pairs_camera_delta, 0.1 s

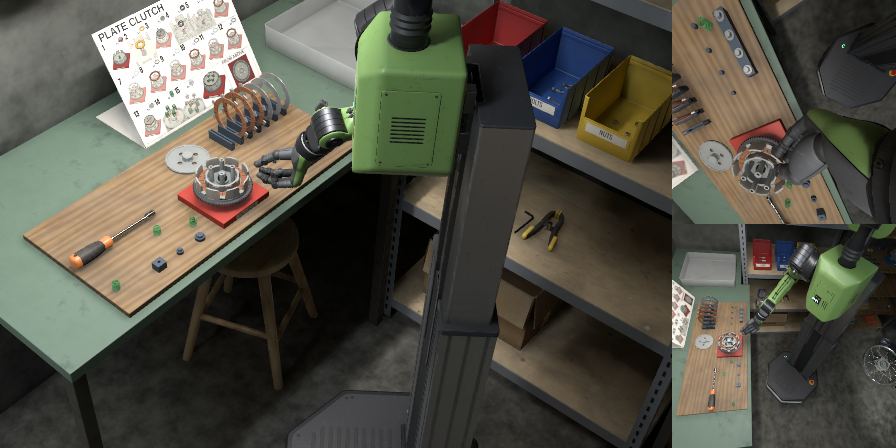R -165 -124 2070, -94 6 33, 28 70 65, 9, tips 15 35 124, 23 59 125, 6 59 125, -10 41 66. Base. Camera 2317, 4 -73 -69

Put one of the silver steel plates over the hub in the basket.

position x=+0 y=-1 z=+2 rotation rx=-0.3 ry=+0.2 rz=+0.5 grip=+1 thumb thumb_x=+0 thumb_y=-1 thumb_z=+0 index index_x=+0 index_y=+1 index_z=+0 middle middle_x=+0 middle_y=+0 middle_z=+0 ring ring_x=+0 ring_y=+0 ring_z=+0 | base forward=+0 left=+0 turn_left=+0.0
